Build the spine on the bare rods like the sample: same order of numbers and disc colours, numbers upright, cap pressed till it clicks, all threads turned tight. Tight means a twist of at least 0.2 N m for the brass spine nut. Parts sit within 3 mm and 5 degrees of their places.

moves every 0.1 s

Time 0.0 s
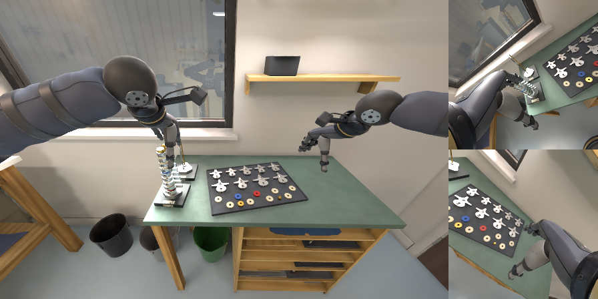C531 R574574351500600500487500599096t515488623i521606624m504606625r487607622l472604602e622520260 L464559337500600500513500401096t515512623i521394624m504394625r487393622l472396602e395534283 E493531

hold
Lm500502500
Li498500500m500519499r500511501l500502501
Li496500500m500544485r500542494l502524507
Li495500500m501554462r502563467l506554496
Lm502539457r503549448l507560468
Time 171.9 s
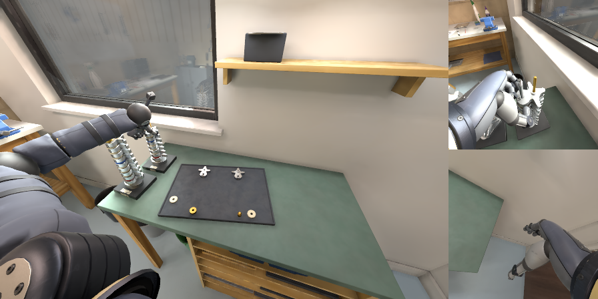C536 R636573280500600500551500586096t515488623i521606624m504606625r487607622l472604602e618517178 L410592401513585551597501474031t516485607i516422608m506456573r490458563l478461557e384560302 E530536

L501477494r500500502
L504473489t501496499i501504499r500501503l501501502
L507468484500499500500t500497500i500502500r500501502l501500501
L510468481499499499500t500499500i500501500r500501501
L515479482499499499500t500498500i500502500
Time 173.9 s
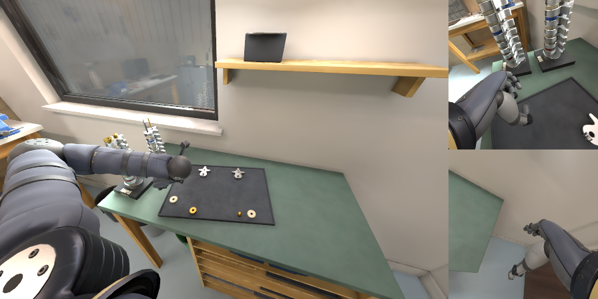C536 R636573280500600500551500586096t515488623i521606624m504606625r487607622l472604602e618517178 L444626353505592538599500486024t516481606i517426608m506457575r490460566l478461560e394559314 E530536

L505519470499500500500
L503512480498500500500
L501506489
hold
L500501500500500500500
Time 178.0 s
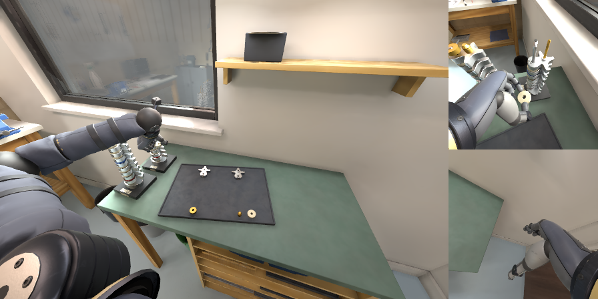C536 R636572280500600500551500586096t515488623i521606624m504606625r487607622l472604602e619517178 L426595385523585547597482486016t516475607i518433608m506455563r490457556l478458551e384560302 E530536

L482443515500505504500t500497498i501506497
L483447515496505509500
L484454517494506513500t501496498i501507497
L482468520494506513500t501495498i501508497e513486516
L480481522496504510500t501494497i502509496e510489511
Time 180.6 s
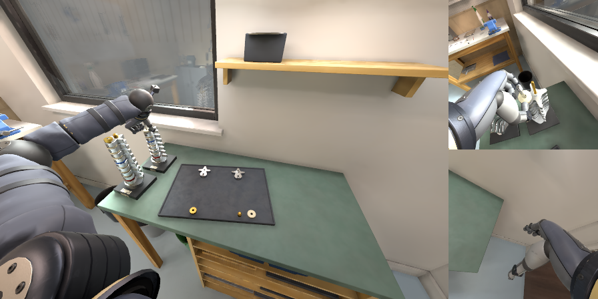C536 R636573280500600500551500586096t515488623i521606624m504606625r487607622l472604602e618517178 L410589399509594534597500474015t517475606i517433608m506456565r490457558l479459552e388556308 E530536

L500505500t500501500i500499500r500500499
Lt500503500i500498500r500500499
Lt499504500i499496500
Lt499505500i499493500m500501504r500502503l500501502
Lt500504500m500500506r500503504l500501505
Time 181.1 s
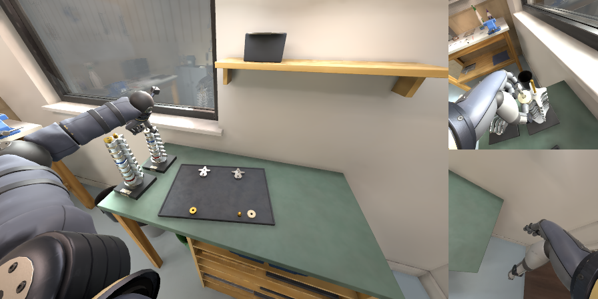C536 R636573280500600500551500586096t515488623i521606624m504606625r487607622l472604602e618517178 L410590399509594534597500474023t516480606i517427608m506457568r490459559l478460553e388556308 E530536

Lm500500506r500501506l500501505
L500497500m500500505r500500504
L500491499r500499503
L501485497r500500502l501500502
L502479492501499498500r500500502
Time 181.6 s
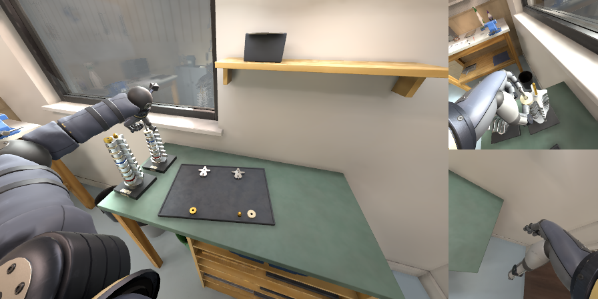C536 R636573280500600500551500586096t515488623i521606624m504606625r487607622l472604602e618517178 L410585398509594534597500474025t516481606i516426608m506457574r490460565l479461558e388556308 E530536

L505479486502498496500
L510487484504497492500
L519497484505496489500t500502500i500498500
L531509483505495486500
L542519483505495487500
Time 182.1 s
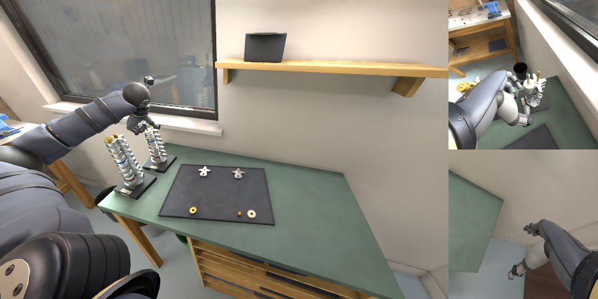C536 R636573280500600500551500586096t515488623i521606624m504606625r487607622l472604602e619517179 L422583390523587543597484481028t516483607i516424608m506457574r490460566l479461559e386557304 E530536

L550525485503496493500
L556528488501497499500
L558529491500497503500e527486531
L559530492499498504500
L559529493499498505500
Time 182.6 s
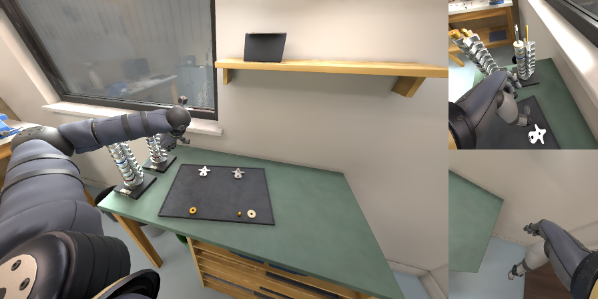C536 R636573280500600500551500586096t515488623i521606624m504606625r487607622l472604602e618517178 L452598384520587546598485486028t516483607i516424608m506457574r490460566l479461559e397553317 E530536

L559531492498498506500
L559530492499498506500
L559530492499499505500
L558530493499499504500e564506527
L558530493499499504500e566506521
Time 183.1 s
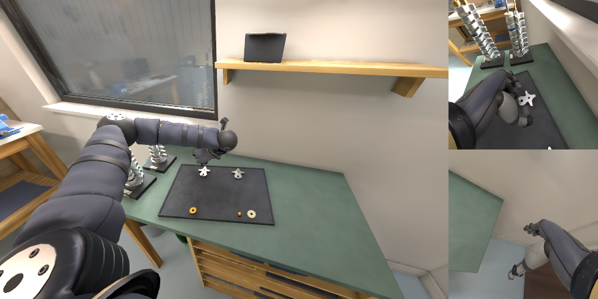C536 R636573280500600500551500586096t515488623i521606624m504606625r487607622l472604602e618518178 L484615380509589545599496489028t516483607i516424608m506457574r490460566l479461559e428553336 E530536

L559530492500499504500e571504515
L557529493500499503500e567507508
L551525494500499502500
L543522494500499501500
L534517495
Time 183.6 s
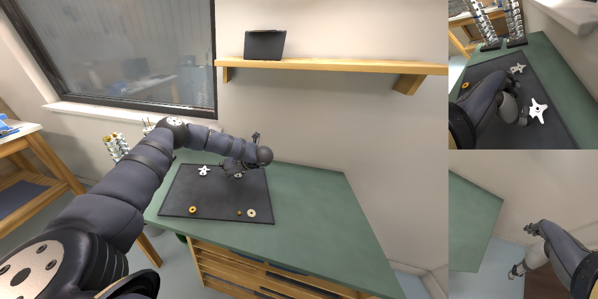C536 R636572280500600500551500586096t515488623i521606624m504606625r487607622l472604602e618517178 L511628377503589545600500492028t516483607i516424608m506457574r490460566l479461559e462557340 E530536

L524513497
L512507499
L504502500
hold
hold
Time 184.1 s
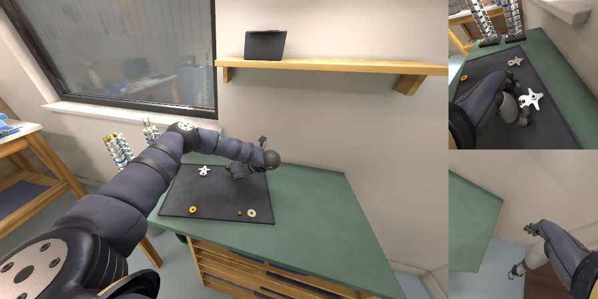C536 R636572280500600500551500586096t515488623i521606624m504606625r487607622l472604602e618517178 L516631376504589545600500492028t516483607i516424608m506457574r490460566l479461559e469560339 E530536

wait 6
L499500500
hold
hold
L499510500
L499519500500499500500
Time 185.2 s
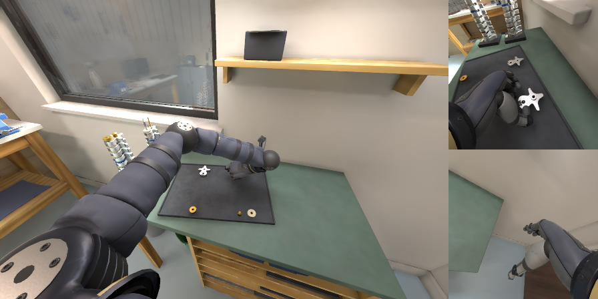C536 R636572280500600500551500586096t515488623i521606624m504606625r487607622l472604602e618517179 L516632376504589545600500492028t516483607i516424608m506457574r490460566l479461559e469561339 E530536

L499522500
L500517500
L500510500
hold
Lm500500502
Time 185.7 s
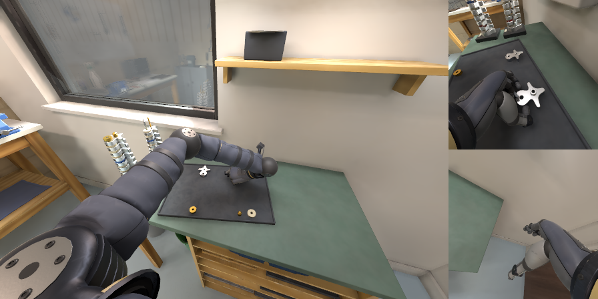C536 R636572280500600500551500586096t515488623i521606624m504606625r487607622l472604602e618517179 L516639377503589545600500493028t516483607i516424608m507457573r490460566l479461559e470565339 E530536

Lt500497500i500502500
L500501500i500503499m500500501
Lt500494499i501506498m500500498r500500498l500500498
Lt500491498i501508497m500500497r500500497
Lt500494499i501505499m500500497r500500497l501500497
